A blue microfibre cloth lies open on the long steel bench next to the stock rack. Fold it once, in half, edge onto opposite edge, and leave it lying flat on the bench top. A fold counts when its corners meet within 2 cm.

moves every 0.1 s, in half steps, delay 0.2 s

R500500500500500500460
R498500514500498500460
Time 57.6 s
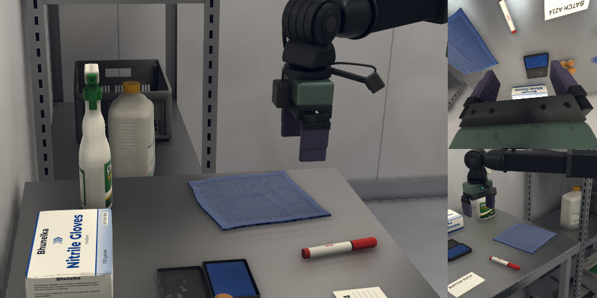C522 R527605512500600500518500402094e545556530

R496500537500496500460
R493500562500494500500
R490500580500492500460
R489500589500490500469
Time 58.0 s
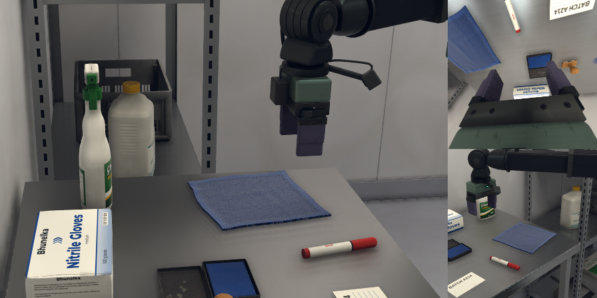C522 R526605520500600500521500402067e544556537

R489500591500490500500
R489500591500490500500
R489500589502490500500
R492500578502492500500
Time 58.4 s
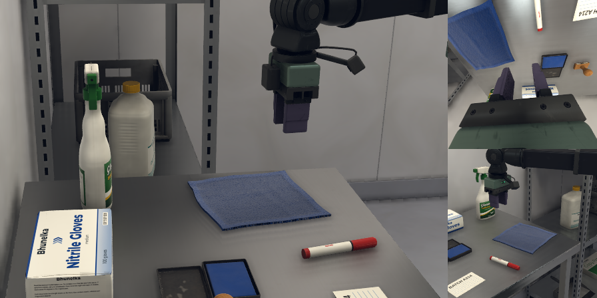C522 R523605540500600499528499404036e543556555

R493500560500494500500
R495500535500496500500
R498500512
hold
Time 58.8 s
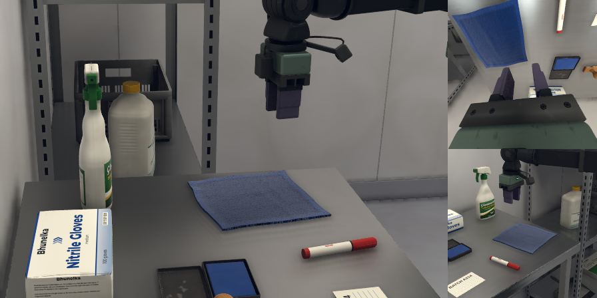C522 R522605553500600499533499406036e543556566

hold
R500500500
R500504500
R500512500e502512498
R500524500e502524498
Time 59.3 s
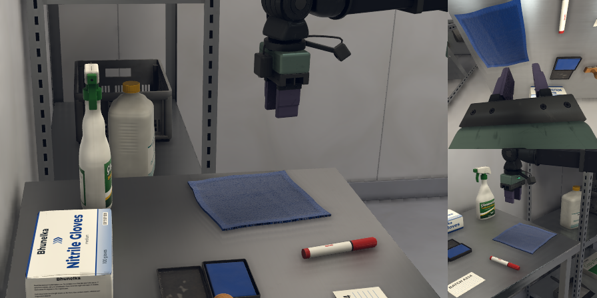C522 R522605554500600500533500406036e543556567

R500536500e502536498
R500546500e502542498
R500556500e500544498
R500558500e500544498
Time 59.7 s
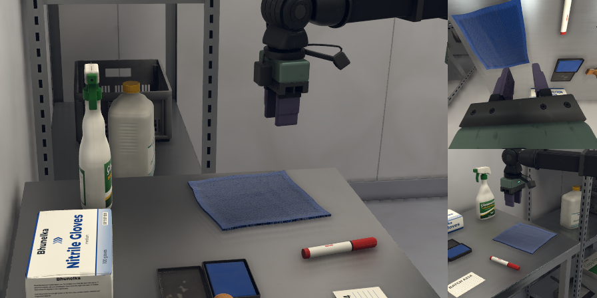C522 R522611554500600500533500406036e543563567

R500556500e500542498
R500556500e500542498
R500556500e500542498
R500558500e500544498
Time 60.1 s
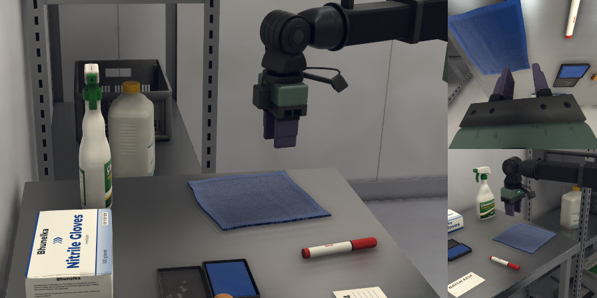C522 R522620554500600500533500406036e543571567

R500556500e500542498
R500556500e500542498
R500556500e500544498
R500556500e500542498
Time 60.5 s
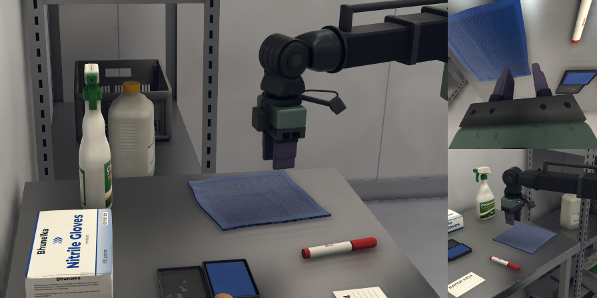C522 R522631554500600500533500406036e543584567

R500558500e500542498
R500556500e500544498
R500552500e500544498
R500544500e500542500
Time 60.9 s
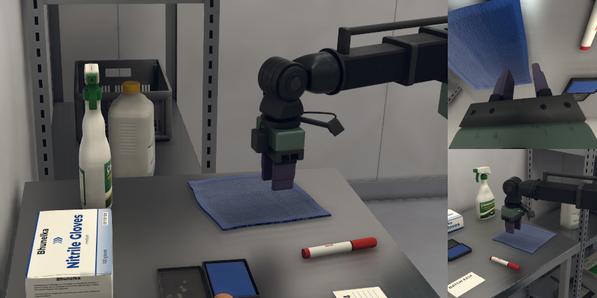C522 R522641553500600500533500406036e543594567

R500530500e500530500
hold
R500500500
hold
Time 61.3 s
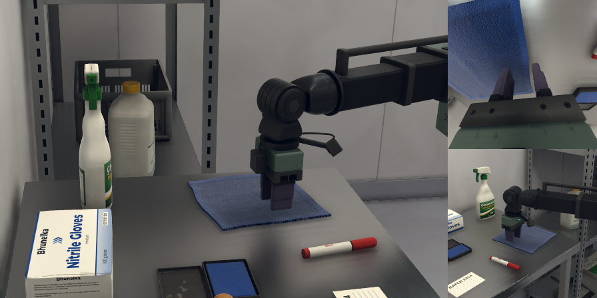C522 R522649553500600500533500406036e543600567

hold
R498500500
R496500501
hold
hold
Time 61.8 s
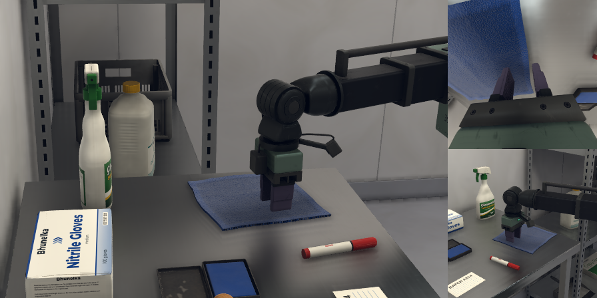C522 R521649554500600500533500406036e542600567

hold
R500504500
R500518500e500518500
R500532500e500532500
R500538500e500538500
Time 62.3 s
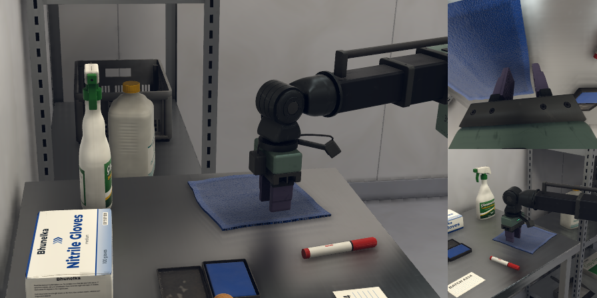C522 R521650554500600500533500406036e542601567

R500530500e500530500
R500514500e500514500
hold
R500500500500500500500
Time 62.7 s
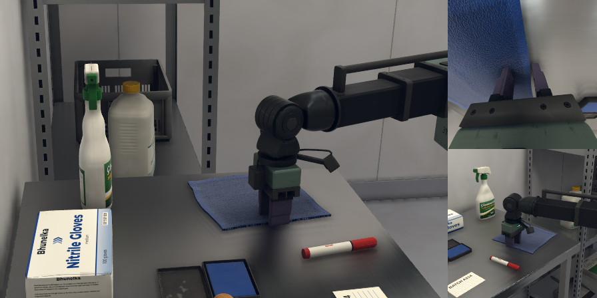C522 R521656554500600500533500406036e542608567

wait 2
R499502504500500500490
R497502509500500500490
R496500511500500500490
R494500511
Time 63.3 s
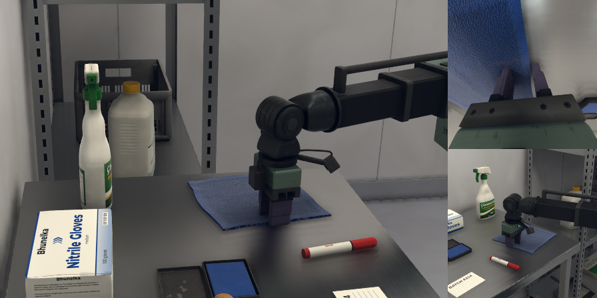C522 R521656554500600500533501406036e542608567

R496500511
R497502509498500500490
R495502509498500500490
R495500509500500498492
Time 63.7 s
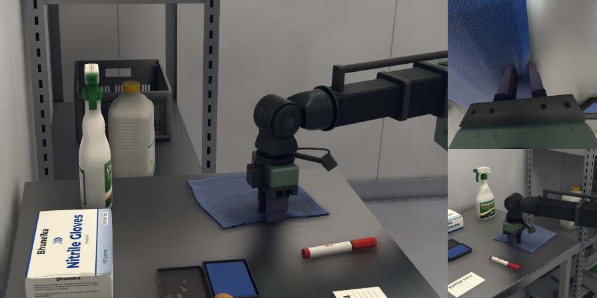C522 R520656556500600501533501406019e542608569

R497500507500500498492
R498500502500500500495
hold
hold
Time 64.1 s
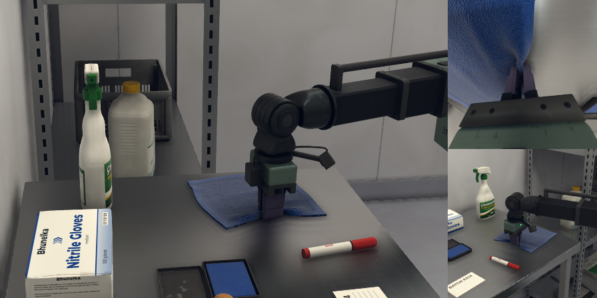C522 R520656558500600500533500406007e541607570

hold
R498500500485500496500
R498498500472500490500
R498494502468500489500
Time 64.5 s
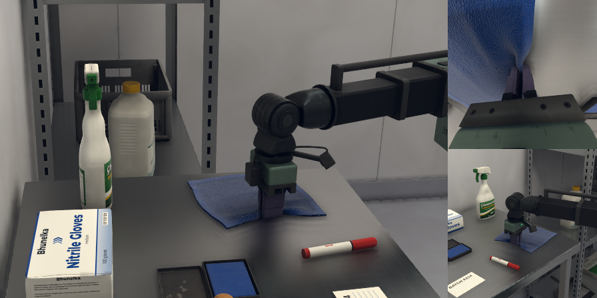C522 R520656558501600496533496406006e541607572

R498490502468500489500
R499486504466500489500
R496482511466502489500
R493480519468502489500
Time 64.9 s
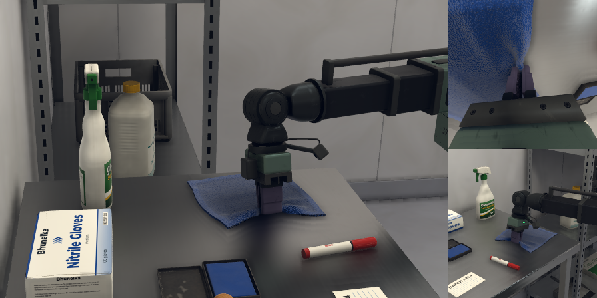C522 R519654558510596472532470410005e537608582

R490476530468500489500
R485474547472500490500
R479476562476500491500
R474486571485500494500
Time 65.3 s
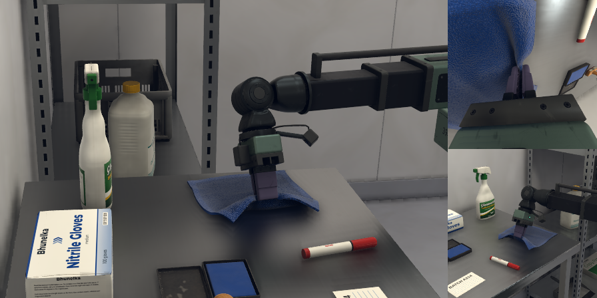C522 R517649565517585451528448419005e533608597

R473496577
R474510581509500503500
R474520579522500509500
R478526568530500510500
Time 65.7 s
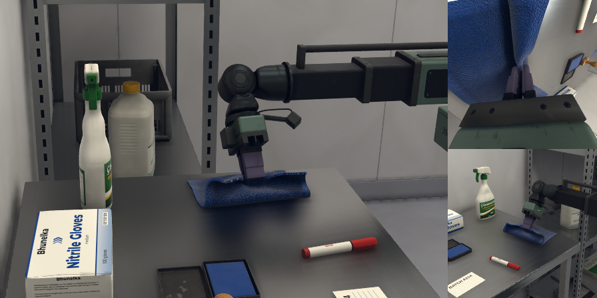C522 R511648582518583447527444422005e527608613

R482524553532500509500
R488516530521500507500
hold
R500502500
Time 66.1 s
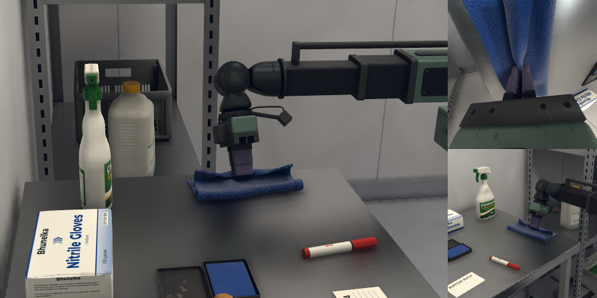C522 R507652594513592463530460413005e526608616

hold
hold
hold
R500500500500500500527
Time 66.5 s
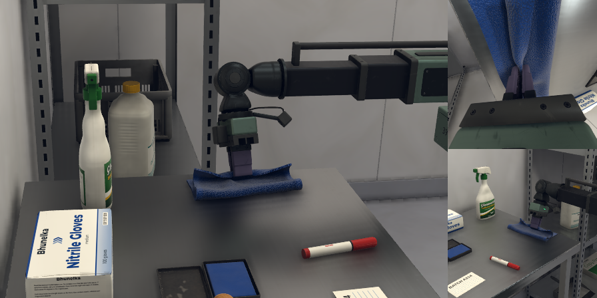C522 R507653594513592463530461413005e526608616

hold
hold
hold
hold
hold
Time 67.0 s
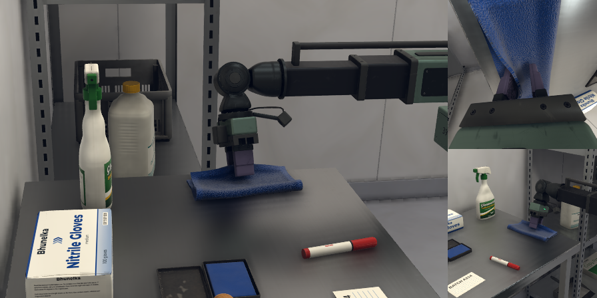C522 R507653594513592463530461413032e526608616

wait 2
R500498500
R500490500e500488498
R500474500e500474498
R500458500e500462500
R500448500e498456502
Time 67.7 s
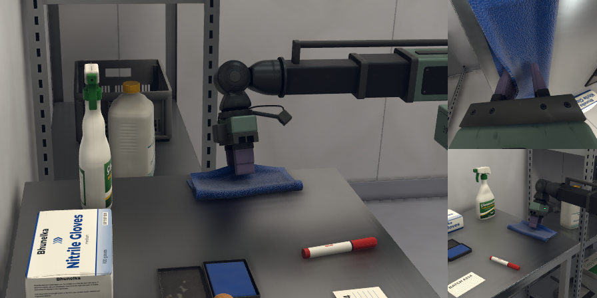C522 R507650594513592463530461413032e526605616

R500442500e499456504
R500446500e498456502
R500446500504500501500e500458500
R500446500e500458500
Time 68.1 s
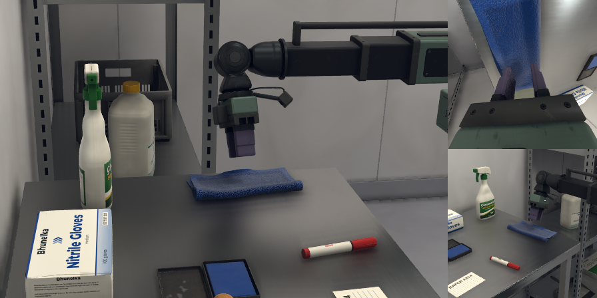C522 R507639594513592462530460414032e525595616

R500448500e500458500
R500452500e500458498
R500464500e501462496
hold
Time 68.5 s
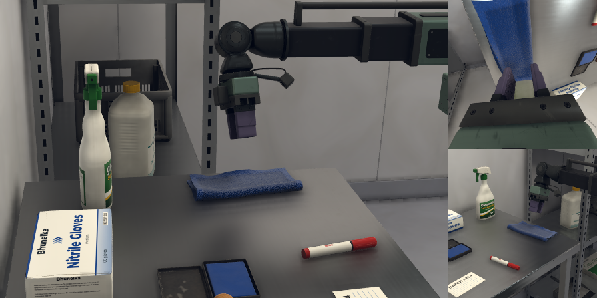C522 R507630594513592463530461413032e526585616

hold
hold
hold
hold
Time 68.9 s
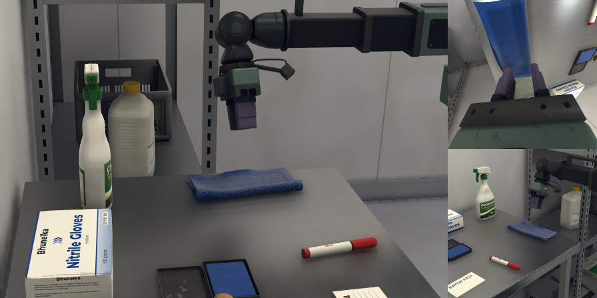C522 R507628594513592464530462413032e526582615

hold
hold
hold
hold
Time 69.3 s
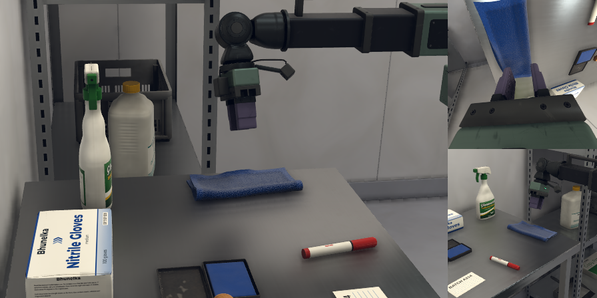C522 R507628594513592464530462413032e526583615

hold
hold
hold
hold
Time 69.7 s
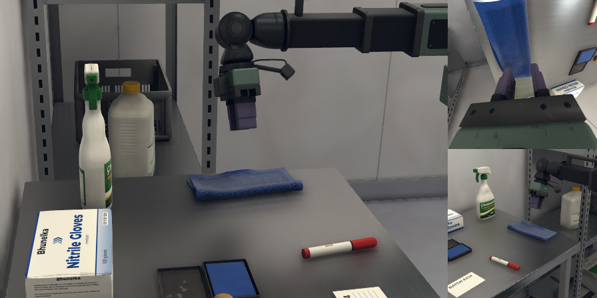C522 R507628594513592464530462413032e526583615

done
